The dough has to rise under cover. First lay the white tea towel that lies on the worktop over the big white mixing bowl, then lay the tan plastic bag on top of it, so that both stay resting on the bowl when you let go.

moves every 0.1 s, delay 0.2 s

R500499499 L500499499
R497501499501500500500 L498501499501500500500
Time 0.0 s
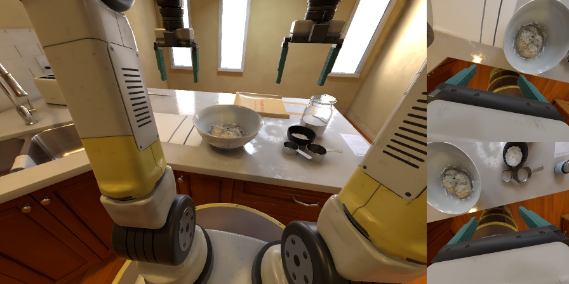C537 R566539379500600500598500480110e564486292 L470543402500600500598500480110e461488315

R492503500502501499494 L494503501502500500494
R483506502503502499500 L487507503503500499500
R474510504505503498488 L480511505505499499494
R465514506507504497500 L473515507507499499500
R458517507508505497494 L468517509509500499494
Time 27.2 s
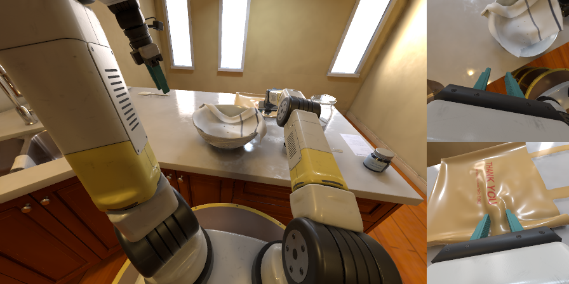C537 R587625505512569571599500483042e568560370 L454552403520597516562500422040e456486305

R500507495498500500490
R500507495498500500490
R500507495498500500490
R500507495499500501490
R500507496499500501494
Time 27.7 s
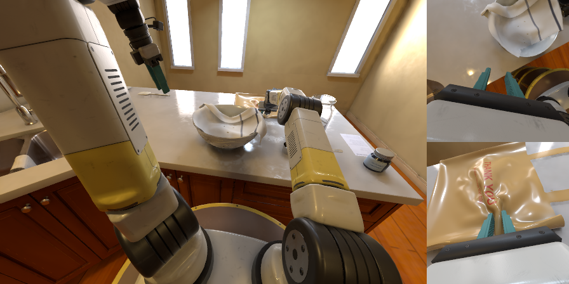C537 R587625504512570571599500483022e568558370 L454552403520597516562500422040e456486304

R500507496498500500494
hold
R501507496498500500495
hold
hold
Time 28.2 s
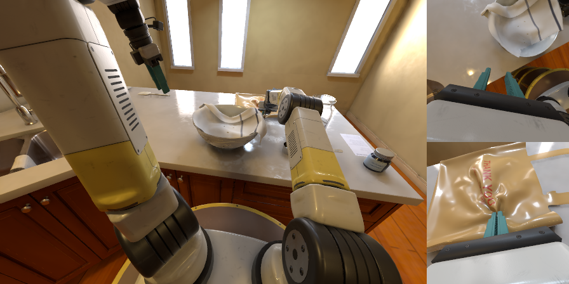C537 R586625504512570571599500483002e568558370 L454552403520597516562500422040e456486304

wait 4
R499498498500500500500
R497494498
R494482499501501500500
R491469499502501500500
R488461500502501499500
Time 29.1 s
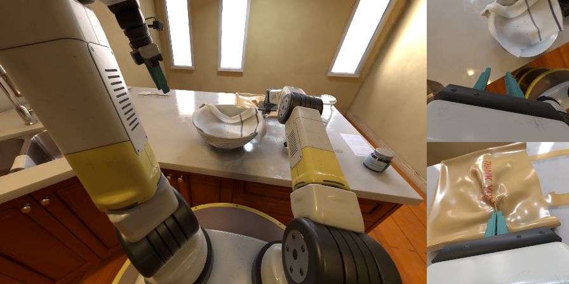C537 R586624504512570571599500483002e567555369 L454552403520597516562500422040e456486304

R488458501502501499500
R486458501503501499500
R484458499503501500500
R479457497503500500500
R476457495503500499500
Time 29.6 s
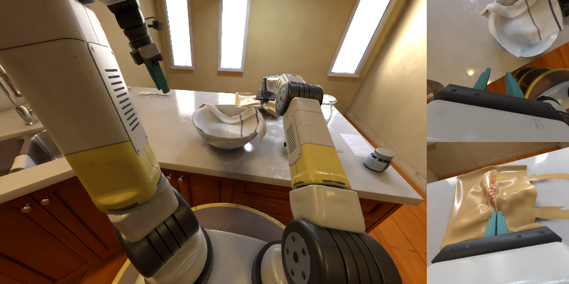C537 R580605504514567573598500482002e562547367 L454552403520597516562500422040e456486304

R472458494503500499500
R471458493503501500500
R471458493503501500500
R472458493502500499500
R472458492502500499500
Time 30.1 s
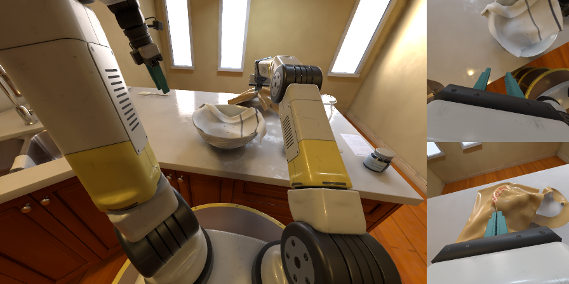C537 R564580502515562577598500481002e552532361 L454552403520597516562500422040e456486304

R471459490503500500500
R471461485504499500500
R472465479504498499500
R472467473503497499500
R472469470503497499500
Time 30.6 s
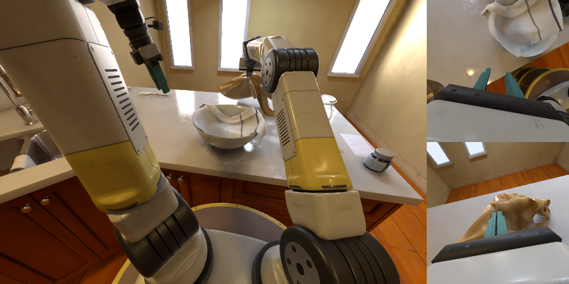C537 R548558497515557581598500482002e543520352 L454552403520597516562500422040e456486304

R475472470503497500500
R477476473503497500500 L501499499500500500500
R483482480502497500500
R489488487502498500500
R496494493
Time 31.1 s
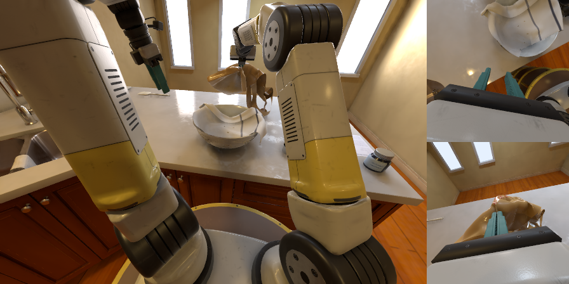C537 R534543483510552585599500488002e538505336 L454552403520597516562500422040e456486305

hold
R501499498
hold
hold
hold
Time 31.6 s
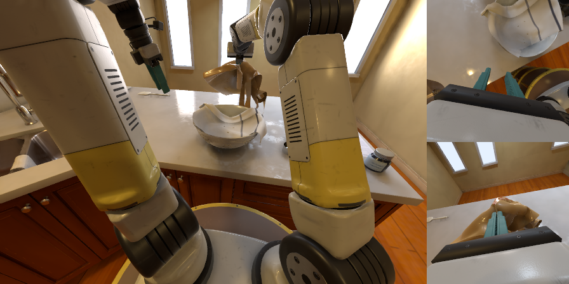C537 R532542481509551586599500489002e538504334 L454552403520597516562500422040e456486305

hold
hold
hold
hold
hold
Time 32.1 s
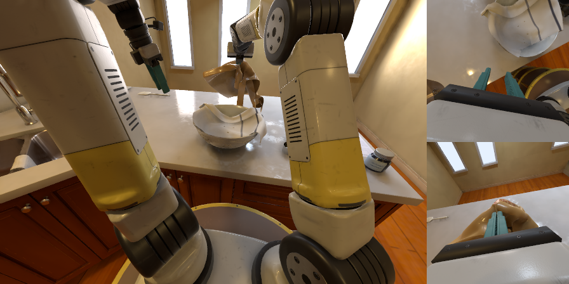C537 R532542481509551586599500489002e538504334 L454552403520597516562500422040e456486305

hold
hold
hold
hold
hold
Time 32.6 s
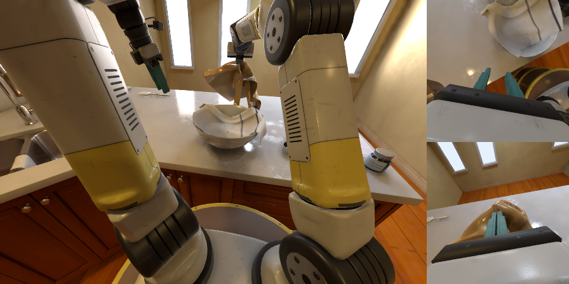C537 R532542481509551586599500489002e538504334 L454552403520597516562500422040e456486305

hold
hold
hold
hold
hold
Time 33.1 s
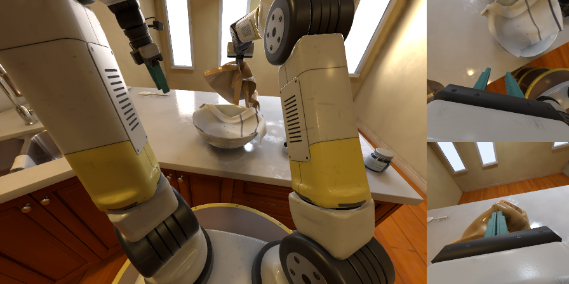C537 R532542481509551586599500489002e538504334 L454552403520597516562500422040e456486305

hold
hold
hold
hold
hold
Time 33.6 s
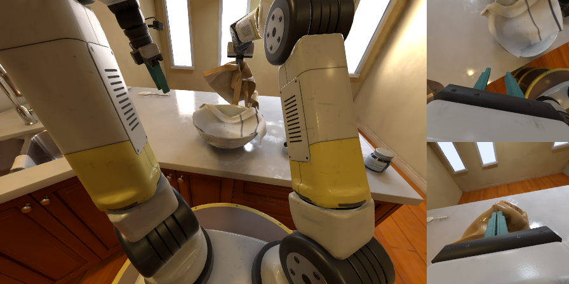C537 R532542481509551586599500489002e538504334 L454552403520597516562500422040e456486305

hold
hold
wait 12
R499496493499500500500
R498493486
R495488476498499500500
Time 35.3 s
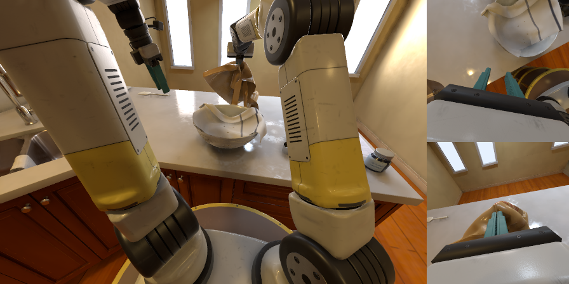C537 R532541480509551585599500489002e538503334 L454552403520597516562500422040e456486305

R494484467496498500500
R492479458495498500500
R490478453494498500500
R489480452494498500500
R490485452493499501500
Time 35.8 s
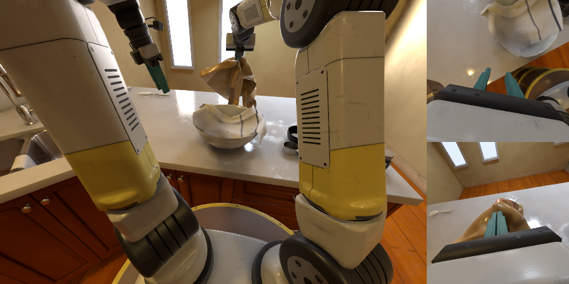C537 R528532462507557582600500492002e541494319 L454552403520597516562500422040e456486305

R490496453492499501500
R490506454492499501500
R490516454491500500500
R491523455491500500500
R491527456490500501500
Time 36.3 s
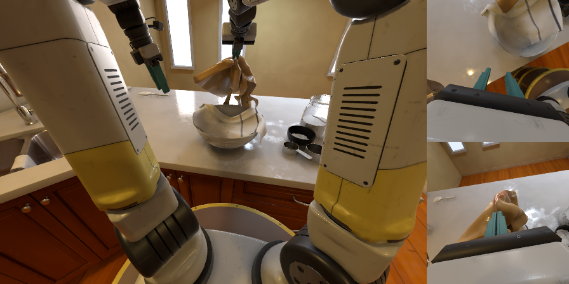C537 R522532437505567574600500494002e547487302 L454552403520597516562500422040e456486305

R491527456490500501500
R491527457490500501500
R491527458491500500500
R492528463491500500500
R493529468492500501500
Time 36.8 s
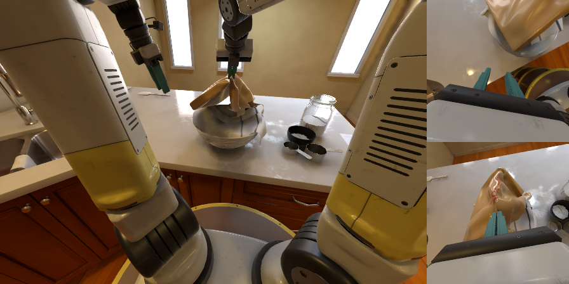C537 R517547414504578562600500494002e552485292 L454552403520597516562500422040e456486305

R494530473493500501500
R495529476494500500500
R495530477494500500500
R495530478494500501500
R496530478494500501500
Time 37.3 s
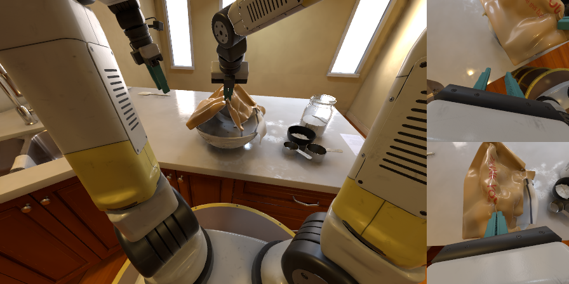C537 R513563400504586552600499494002e553485290 L454552403520597516562500422040e456486305

R496529478494500500500
R496526480494500500500
R496522483495500501500
R498516487496500501500
R499509492
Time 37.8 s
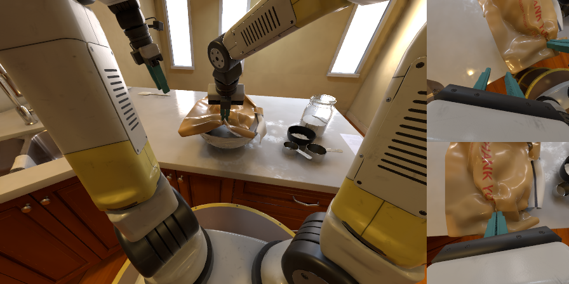C537 R511578390503591542600500494002e552485291 L454552403520597516562500422040e456486305

R500504495
hold
hold
hold
hold
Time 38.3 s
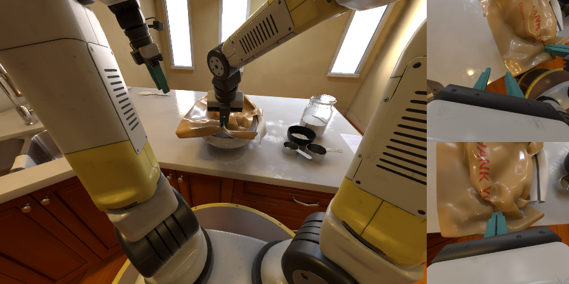C537 R510581388503591541600500494002e552485291 L454552403520597516562500422040e456486305

hold
R501499500
hold
R501500500
hold
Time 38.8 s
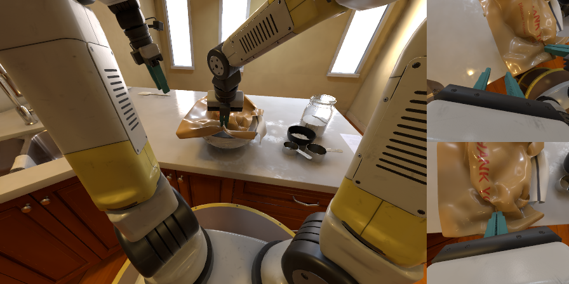C537 R510581388503591541600500494002e552485291 L454552403520597516562500422040e456486305

hold
hold
hold
hold
hold
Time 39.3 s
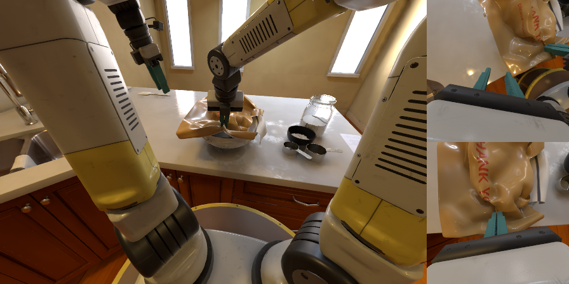C537 R511581388503591541600500494002e552485291 L454552403520597516562500422040e456486305

hold
hold
hold
hold
hold
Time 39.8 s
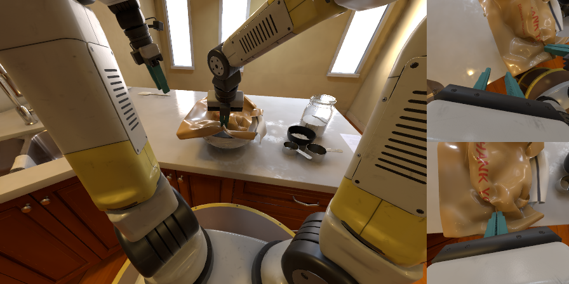C537 R511581388503591541600500494002e552485291 L454552403520597516562500422040e456486305

hold
hold
R501499498500500500540
R501499498500500500540
R500499499500500500540
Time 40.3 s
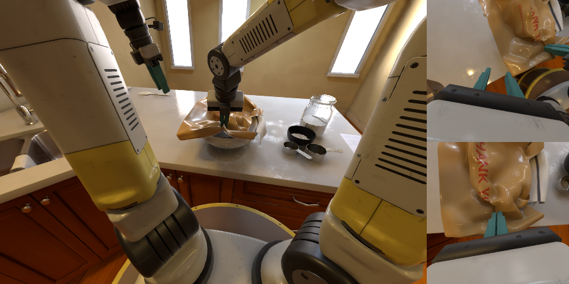C537 R511581388503591541600500494002e552485291 L454552403520597516562500422040e456486305

R500499499500500500540
R501499499500500500540
R501500499500500500520
R501500499500500500505
R500496497
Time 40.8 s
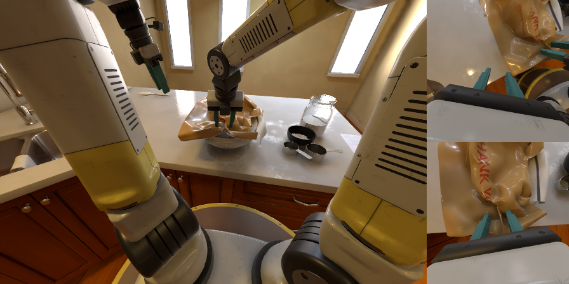C537 R511581388503591540600500494042e552485291 L454552403520597516562500422040e456486305

R500490495500500500509
R500480492
R501471489500500500503
R504465489
R509464489
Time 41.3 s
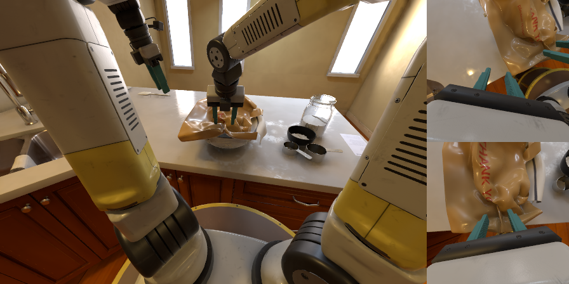C537 R510573385503591540600500494054e555485287 L454552403520597516562500422040e456486305

R520467492499502500500
R533472496499503500500
R543476499498503500500
R547478499498503500500
R549479500498503500500
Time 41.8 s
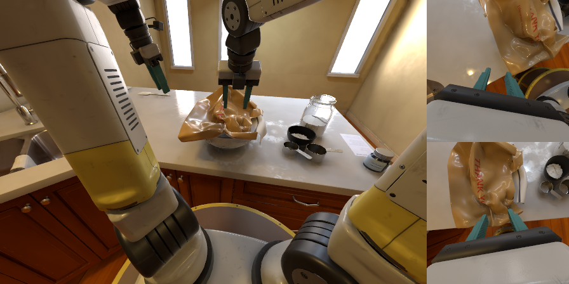C537 R524557383504592539600500491054e563485279 L454552403520597516562500422040e456486305

R549480501498504500500
R549480501498504500500
R549479500499503500500
R547479500499503500500
R543481500498504499500
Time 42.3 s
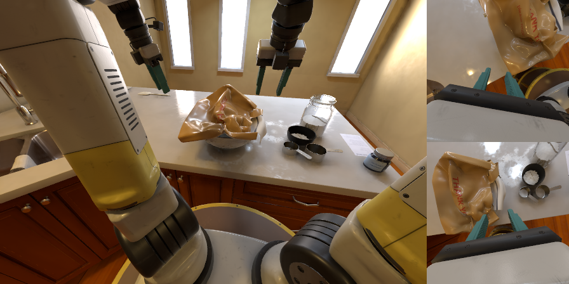C537 R550545384505593536599501485054e569486274 L454552403520597516562500422040e456486305

R534486500
R522491500499502500500
R512495499500501500500
R504498499
hold
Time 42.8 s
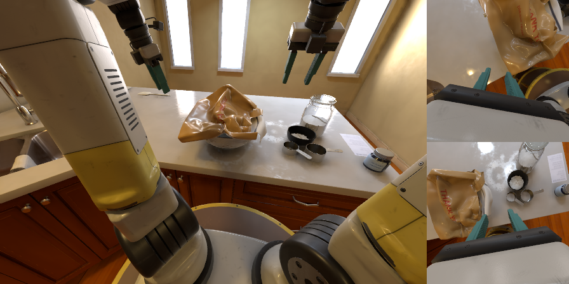C537 R566539384506594533598500481054e569486274 L454552403520597516562500422040e456486305

hold
hold
hold
hold
hold
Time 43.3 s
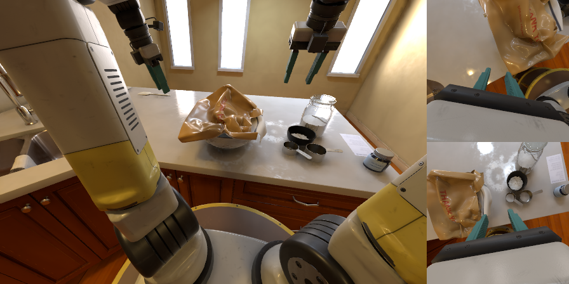C537 R566539384507594533598500481054e569486274 L454552403520597516562500422040e456486305

hold
hold
hold
hold
hold
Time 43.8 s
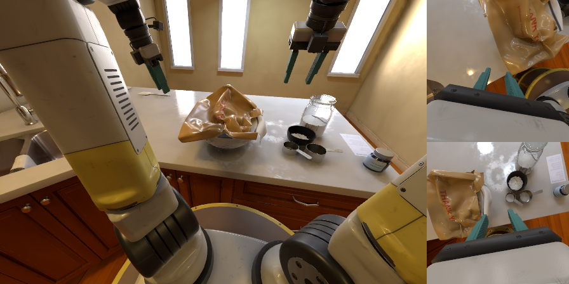C537 R566539384507594533598500481054e569486274 L454552403520597516562500422040e456486305

hold
hold
hold
hold
hold
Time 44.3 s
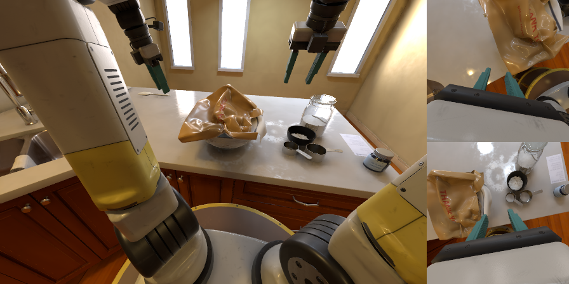C537 R566539384507594533598500481054e569486274 L454552403520597516562500422040e456486305

hold
hold
hold
hold
hold
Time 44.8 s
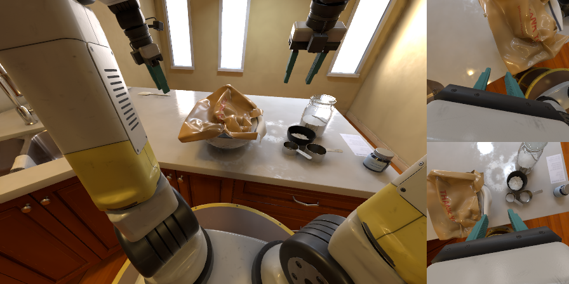C537 R566539384507594533598500481054e569486274 L454552403520597516562500422040e456486305

hold
hold
hold
hold
hold
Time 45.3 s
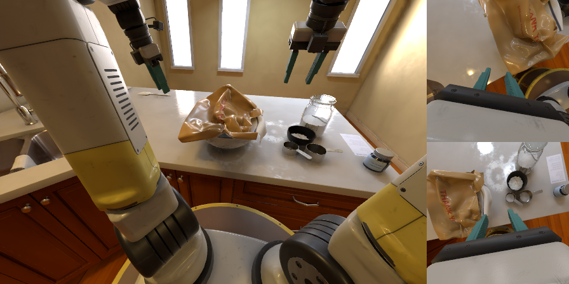C537 R566539384507594533598500481054e569486274 L454552403520597516562500422040e456486305

done
